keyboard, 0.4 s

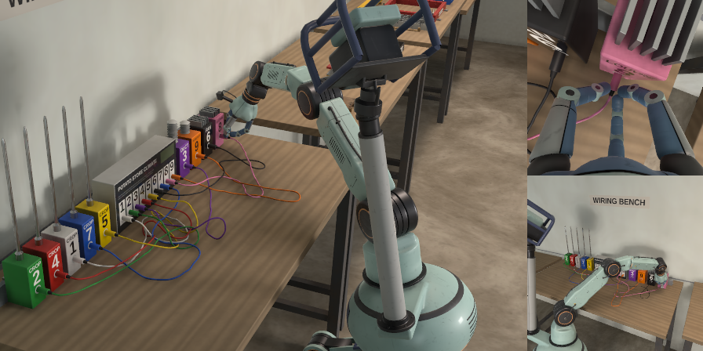R -85 950 2220, -44 88 18, 49 6 87, 10, tips 0 -16 145, 7 9 145, -7 9 142. Base. Camera 1005, 1 45 90, 100 -3 0

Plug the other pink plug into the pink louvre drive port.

> d49 r48 s46 k1 z42 thumb 0 -19 2 index 24 10 3 middle -23 9 4
